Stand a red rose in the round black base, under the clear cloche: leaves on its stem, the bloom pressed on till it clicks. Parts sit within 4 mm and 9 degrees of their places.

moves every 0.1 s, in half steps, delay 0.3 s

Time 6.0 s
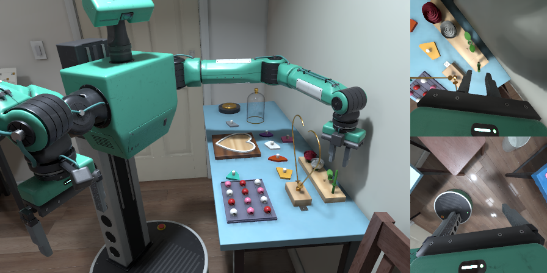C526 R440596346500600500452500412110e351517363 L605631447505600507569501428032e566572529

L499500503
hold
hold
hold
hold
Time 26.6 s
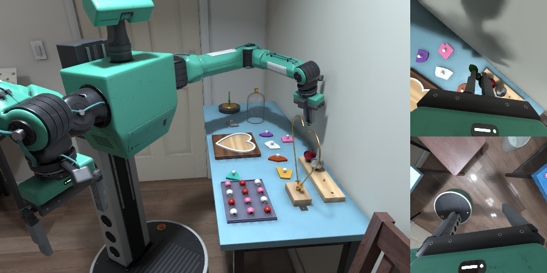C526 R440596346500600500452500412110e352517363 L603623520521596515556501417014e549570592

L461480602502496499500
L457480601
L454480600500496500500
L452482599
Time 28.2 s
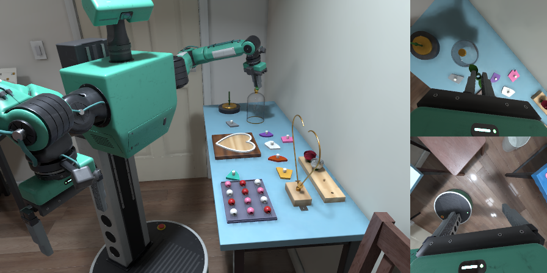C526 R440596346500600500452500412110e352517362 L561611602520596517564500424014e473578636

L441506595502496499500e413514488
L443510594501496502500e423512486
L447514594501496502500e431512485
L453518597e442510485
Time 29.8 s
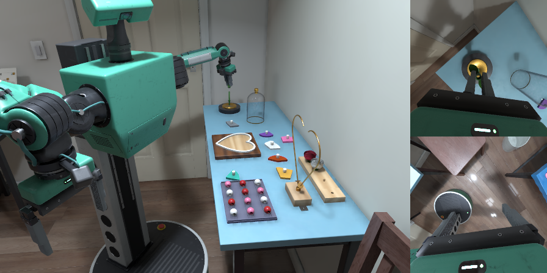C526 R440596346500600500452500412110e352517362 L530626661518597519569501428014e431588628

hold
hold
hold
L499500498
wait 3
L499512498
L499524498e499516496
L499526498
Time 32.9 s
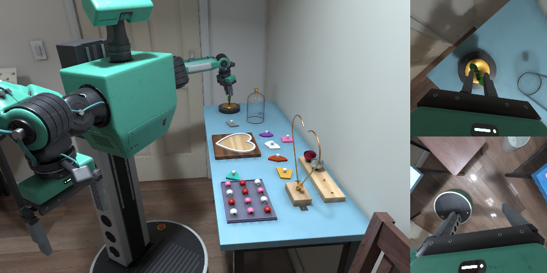C526 R440596346500600500452500412110e352517362 L530639660519596519569501428023e430593627

L530460408497498503540e536486514
L534470402495496504540e543492515
L534478398495496504533
L534486398495496504500
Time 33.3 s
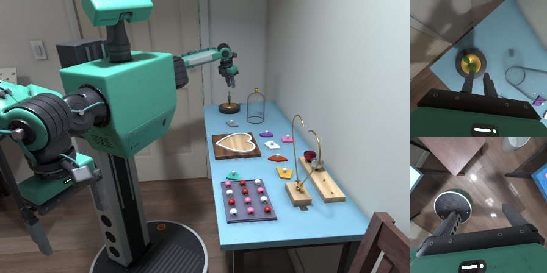C526 R440596346500600500452500412110e352517362 L533625650518597519570501428023e433589629

L534490398493494505500
L537496399492492507500e571476517
L539500398490492508500e581462515
L541504397489492509500e591468511
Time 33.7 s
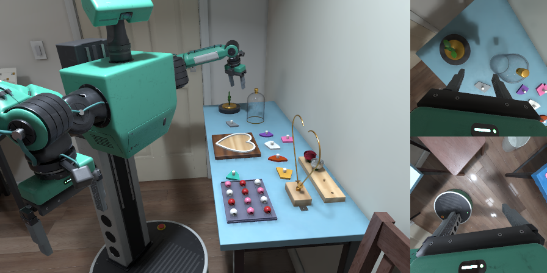C526 R440596346500600500452500412110e352517362 L541620628515597517572501430066e443586632

Re501500502 L543506397488490507500e595484505
L542508401490490506500e594492499
L542508401490492506500e600488492
L544510400491494506500e600486490
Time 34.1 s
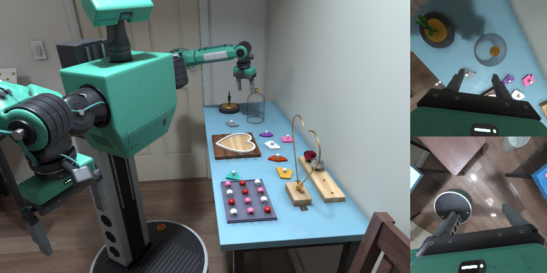C526 R440596346500600500452500412110e352517363 L551620604507599510576501436066e466580636

L546510400493494505500e605490482
L544510400493494505500
L545508402493496503500
L543510403494496502500
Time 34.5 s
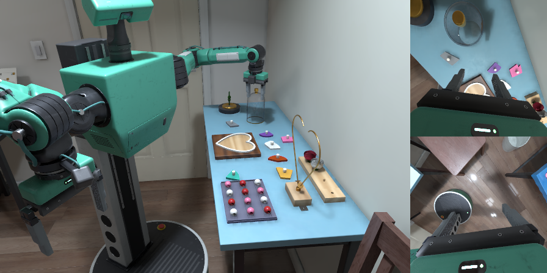C526 R440596346500600500452500412110e352517363 L559622585503600505580501440066e482577635

L542508401
L542510401498498501500
L543510403
L545510402497500499500
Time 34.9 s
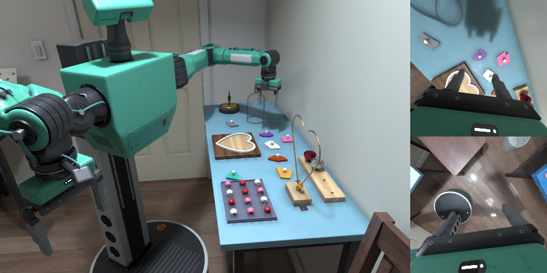C526 R440596346500600500452500412110e352516363 L571625562499600501582501443066e509573626

L543510403
L542512401
L542514401e579488423
L540516402
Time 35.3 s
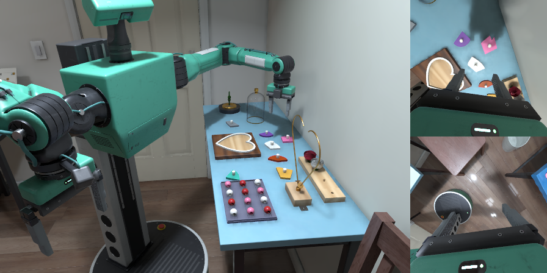C526 R440596346500600500452500412110e352516363 L579627543499600501583501444066e524571617

L541518404
L541524404
L540528406
L533532420
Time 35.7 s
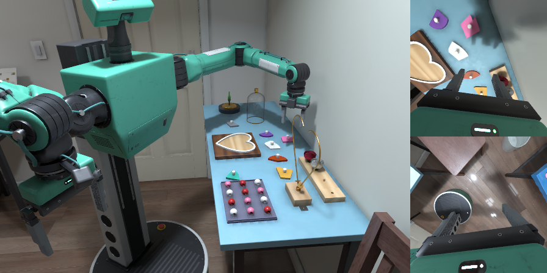C526 R440596346500600500452500412110e352517363 L589630522499600500583501444066e541569601

L525536438
L517532461
L509526479
L501516493
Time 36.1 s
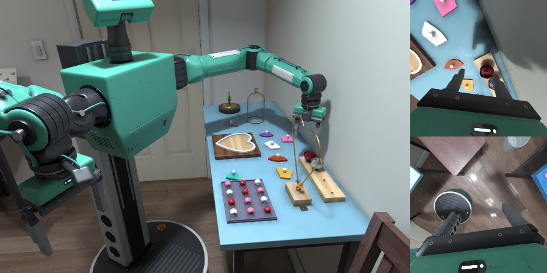C526 R440596346500600500452500412110e352517363 L598638501499600501583501444066e555571581

L499510498
L498506501
hold
L498500501
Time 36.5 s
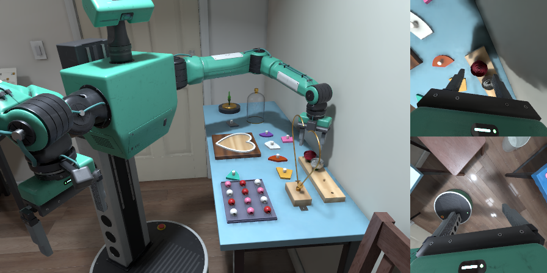C526 R440596346500600500452500412110e352517363 L600643497499600500583501444066e557573577

hold
hold
hold
hold
hold
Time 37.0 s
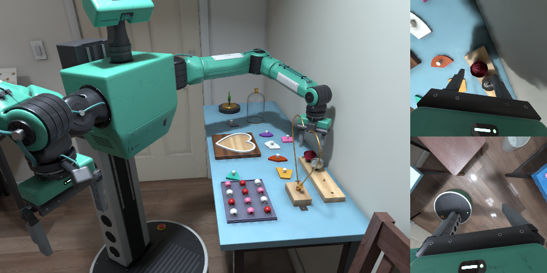C526 R440596346500600500452500412110e352517363 L600644497499600500582501443066e557573577

L499498503
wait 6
L499510503
L501524502e502504495
L500536500e504506490
L498540501
L498532501
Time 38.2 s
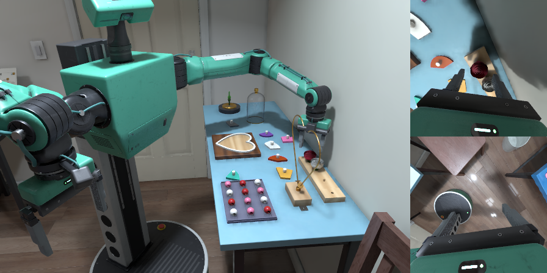C526 R440596346500600500452500412110e352517363 L600646497499600500583501443066e557574578

L499522503
L499512503
L499508503
hold
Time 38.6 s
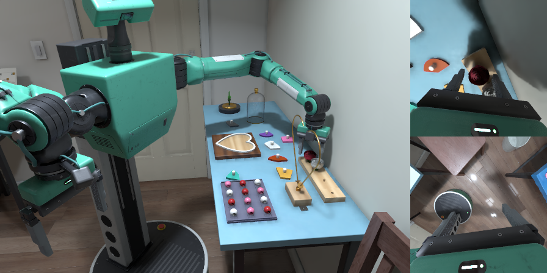C526 R440596346500600500452500412110e352517363 L600653496499600500582501443066e557576576

L498500501
L498498501500500500460
L498498501500500500460
L498498501500500500460
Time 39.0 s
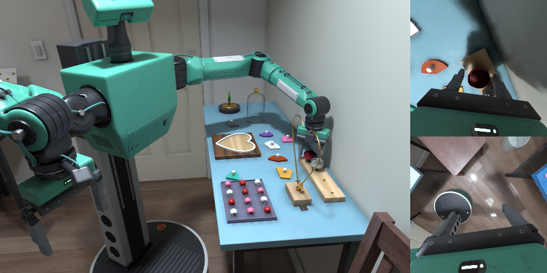C526 R440596346500600500452500412110e352517363 L600655497499600500582501443066e557577576

L498498501500500500480
hold
hold
hold
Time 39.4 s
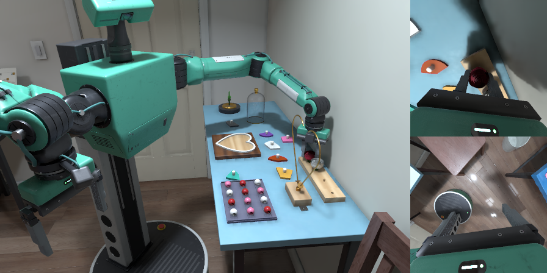C526 R440596346500600500452500412110e352517363 L600655497499600500582501443037e557577576

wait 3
L498480501
L497462503
L493446514
L487438527
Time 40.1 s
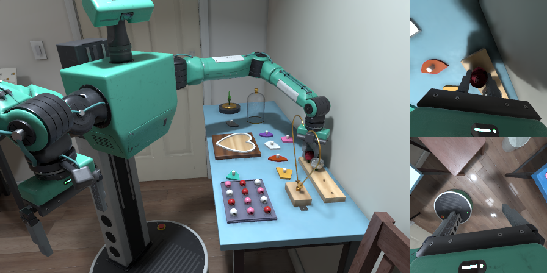C526 R440596346500600500452500412110e352517363 L600655497499600500582501443033e557577576

L477440550
L469448573
L460456589e450484580
L457464597e444486581
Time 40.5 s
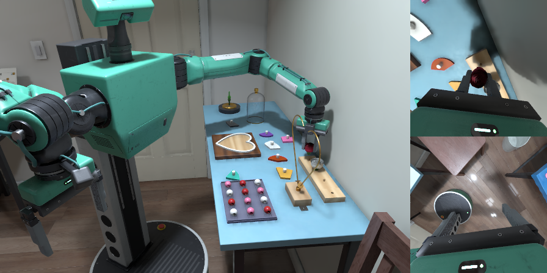C526 R440596346500600500452500412110e352517363 L598643500500600500582500443033e554573583

L456470600
L455472602
L455474602
L452476601
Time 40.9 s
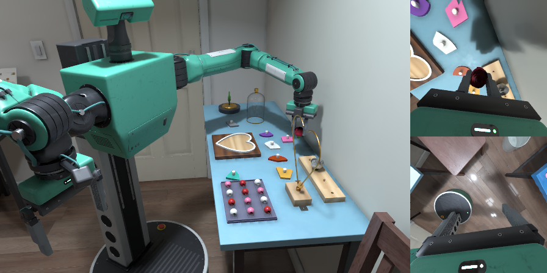C526 R440596346500600500452500412110e352516363 L591635517500600500583500443033e545570597

L452478601
L453480603500502500500
L453480603500504500500
L452480601501506502500
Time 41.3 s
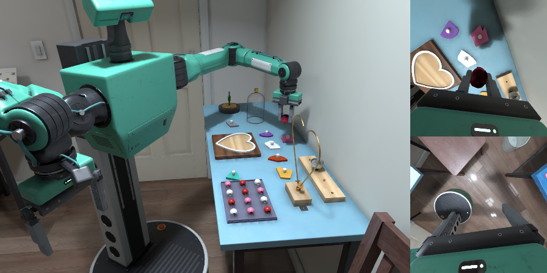C526 R440596346500600500452500412110e352517363 L582630538500600500583500443033e528571614

L452482601503506501500e403514543
L452484601503508501500e405522536
L452482601500510500500
L452480601500510500500
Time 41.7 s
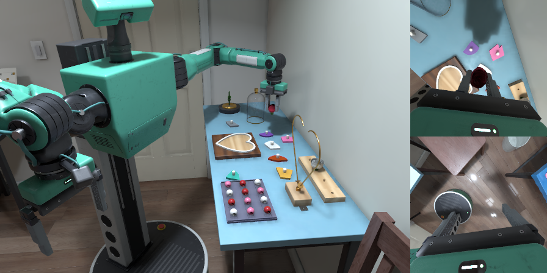C526 R440596346500600500452500412110e352517363 L570625562499600500581500441033e502574629

L452480601502512499500
L452480601503514501500e410516512
Re500502500 L454482600501514502500e415512508
L457482601500516500500e416488506
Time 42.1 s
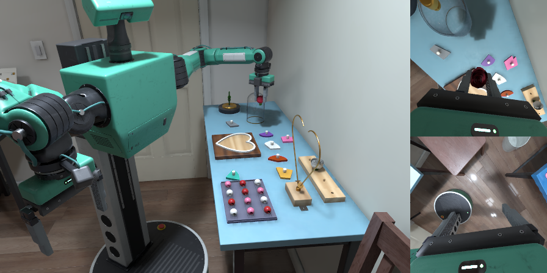C526 R440596346500600500452500412110e352516363 L562622581499600499577500436033e486577634

L458482605502516499500e419484502
L458484605502516499500e428472499
L460492604500516500500e432464497
L461492606502514499500e444474495
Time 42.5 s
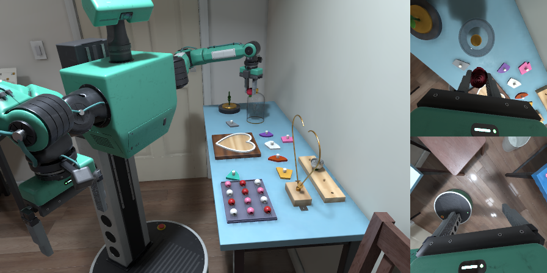C526 R440596346500600500452500412110e352517362 L552619603499600500569500428033e467578636

L463494606502512499500e452492493
L463502606502510499500e463502493
L463510606501508502500e465500494
L464516603500508500500e472502494
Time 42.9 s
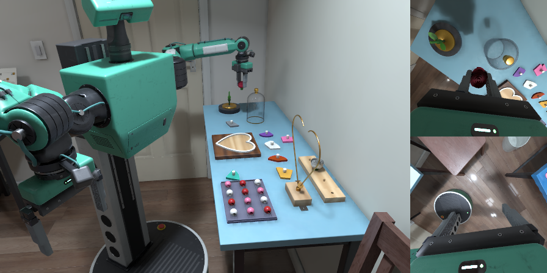C526 R440596346500600500452500412110e352517363 L543616626499600500561500420033e452573635

L466524593502506499500e479504496
Re499502498 L472530576502504499500e486508497
L482532551503504501500
L492526527
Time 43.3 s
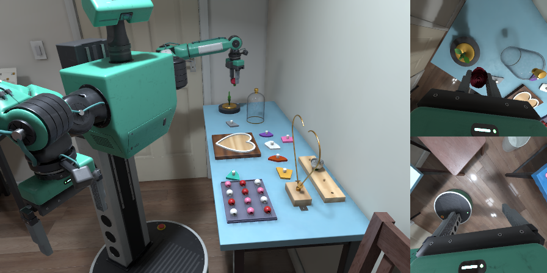C526 R440596346500600500452500412110e352517363 L534619651499600499555500416033e444573634

L496518512
L499510503
L498506501500500500490
L497504499500500500490
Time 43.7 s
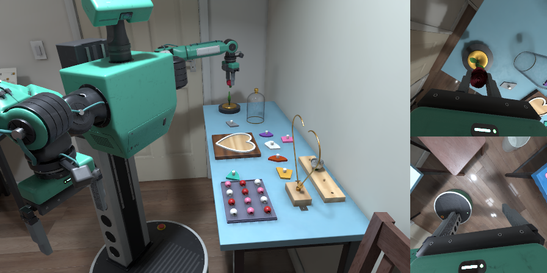C526 R440596346500600500452500412110e352517362 L531625660499600500553501415034e443574633

L499500498500500500490
L499498498499500498490
L500498500499500498490
L500498500500500500490
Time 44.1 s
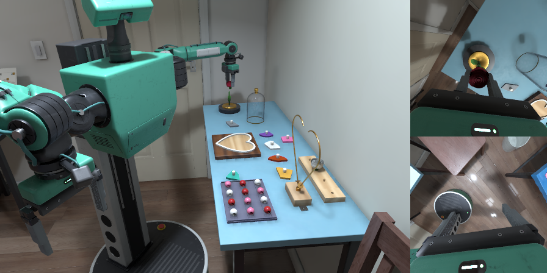C526 R440596346500600500452500412110e352517362 L531627661499600501553501415039e443575633

hold
hold
hold
hold
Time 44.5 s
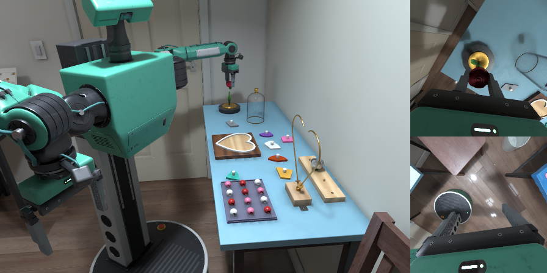C526 R440596346500600500452500412110e352517362 L531627661499600500553500415042e443575633

hold
L499500498
hold
L499498498
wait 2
L491508495
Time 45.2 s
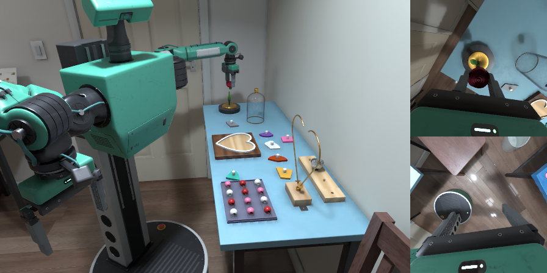C526 R440596346500600500452500412110e352517362 L531627660499600500553501415043e443575633

L486516493
L489518494
L495518498
L500516500
L500514500
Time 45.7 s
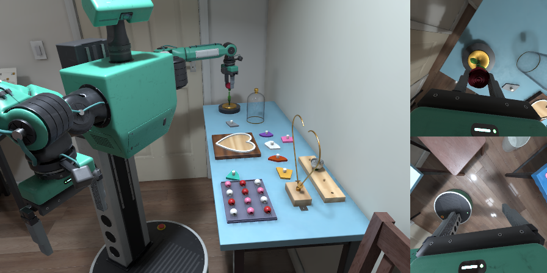C526 R440596346500600500452500412110e352517362 L529629659499600500553501415043e441575633

hold
hold
hold
L500510500
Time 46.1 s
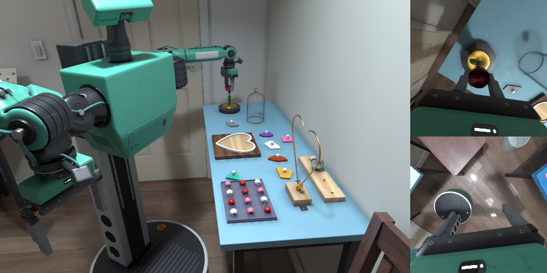C526 R440596346500600500452500412110e352517362 L529633659499600500553501415043e441576633

L500520500
L497528499e502518499
L498538501e502518499
L499546503e497514499
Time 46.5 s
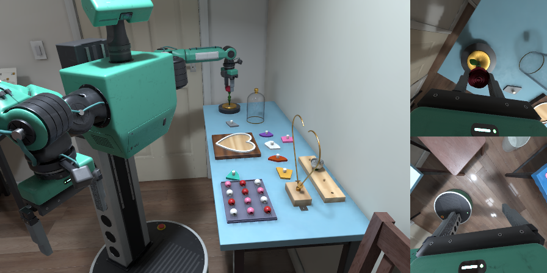C526 R440596346500600500452500412110e352517362 L529633659499600500553501415043e441577633

L501552504e502518499
L500554506e502516499
L501550508
L505508507498500501500
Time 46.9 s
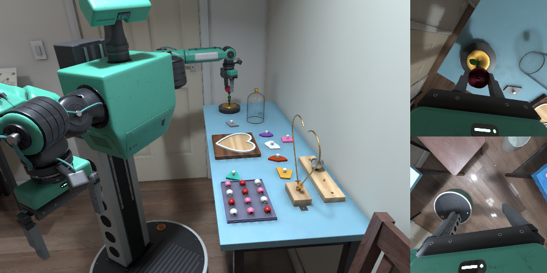C526 R439597345501600501452501412110e352517362 L529634658500600502553501415043e441578633

hold
hold
hold
hold
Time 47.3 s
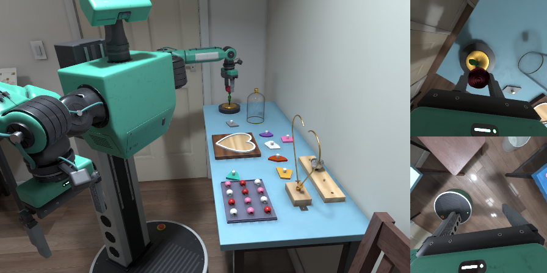C526 R440596346500600500452500412110e352517362 L530634659500600500552500415043e441578633

hold
L499506503
L499504503
L498502501
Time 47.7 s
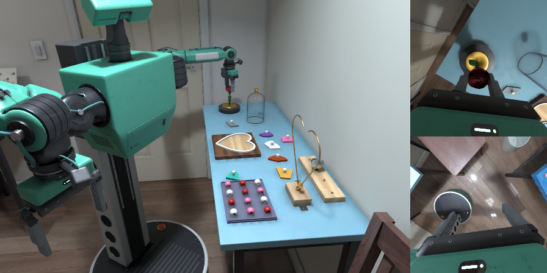C526 R440596346500600500452500412110e352517362 L530634659501600500552500415043e441578633

L498500501
L496498501502500499500
L496496501501500497500
L494492502501500497500
L494488502500500496500
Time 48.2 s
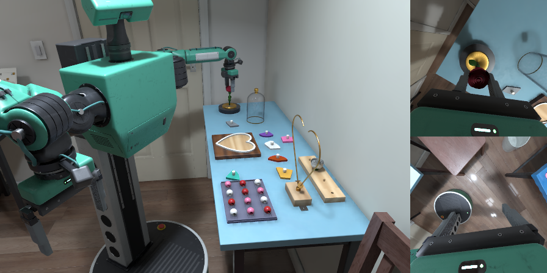C526 R440596346500600500452500412110e352517362 L530634659501600500552500415043e441578633

L494490500
L496494501501500497500
L498496501
hold
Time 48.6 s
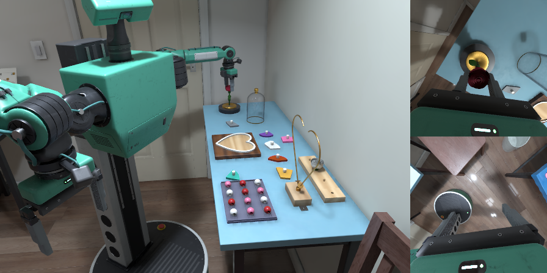C526 R440596346500600500452500412110e352517362 L529632659504600499552497415043e438578632

hold
L498504501
L498508501
L498510501
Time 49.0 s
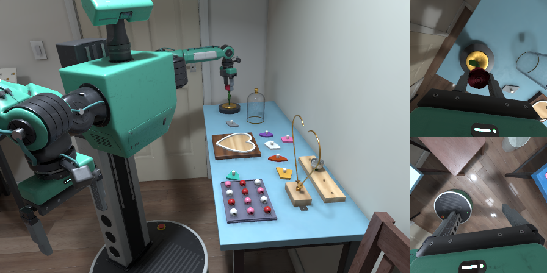C526 R440596346500600500452500412110e352517362 L529632659505600499552497415043e438578632

L498506501502500499523
L498504501
L500500500501500502500
hold
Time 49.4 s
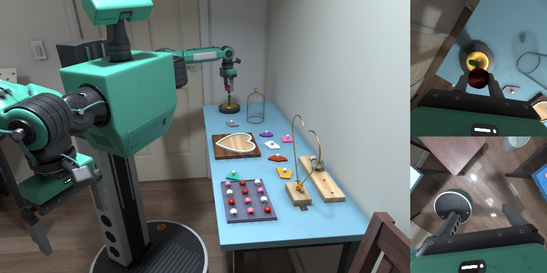C526 R440596346500600500452500412110e352517362 L529633659505600499552497415043e438578632

L499496498
L497484499
L499470498e500498500
L507454491
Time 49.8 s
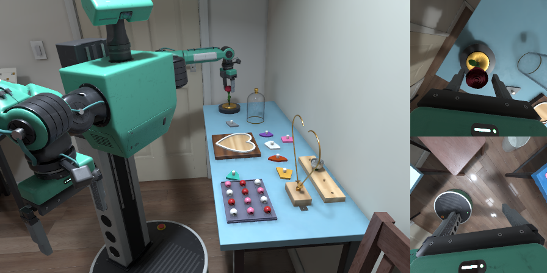C526 R440596346500600500452500412110e352517362 L529634659504600500552498415066e438578632

L518448475
L533448454
L547454436501500502482
L556462426e552490511
